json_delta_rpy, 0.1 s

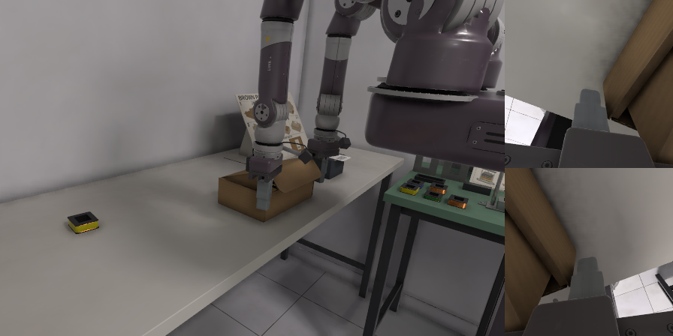R 371 -216 61, 0 1 -100, -26 -97 -1, 0. L 374 70 60, -1 1 -100, 26 -97 -1, 0. Base. Camera -34 665 379, 57 -76 -30, -78 -62 7

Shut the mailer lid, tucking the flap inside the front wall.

{"right": {"position": {"x": 0.7, "y": -0.2, "z": 1.6}, "rotation": {"roll": 0.4, "pitch": 0.1, "yaw": 0.0}}, "left": {"position": {"x": 1.0, "y": 0.3, "z": 1.6}, "rotation": {"roll": -0.1, "pitch": -0.2, "yaw": -0.2}}}
